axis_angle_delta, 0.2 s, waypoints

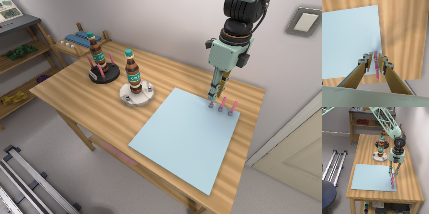R 875 -229 91, -1 0 -100, 97 -25 -1, 26. Camera 365 -294 567, 53 36 -76, 53 -85 -3

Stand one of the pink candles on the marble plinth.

position: 0.0 0.0 -0.2; rotation: -0.28 -0.96 -0.03 0.3
